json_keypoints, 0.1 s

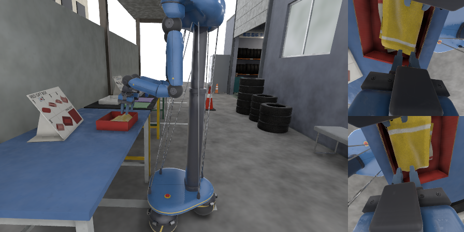R 383 -16 917, 19 11 -97, 98 -9 19, 22. L 393 101 916, 17 -15 -97, -98 9 -19, 22. Base. Camera 88 1355 1232, -3 -97 -26, -100 2 3
{"right": {"points": [359.6, -28.9, 1033.8, 362.6, -13.7, 913.0, 403.3, -17.4, 920.7]}, "left": {"points": [372.7, 119.2, 1032.4, 373.1, 102.4, 911.8, 413.7, 98.8, 919.6]}, "base": [0.0, 0.0, 0.000]}

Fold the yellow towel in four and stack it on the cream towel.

{"right": {"points": [364.2, -30.2, 1031.6, 364.1, -15.6, 910.7, 405.0, -19.3, 917.4]}, "left": {"points": [374.3, 122.6, 1034.8, 374.7, 105.7, 914.2, 415.4, 102.2, 922.0]}, "base": [0.0, 0.1, 0.000]}
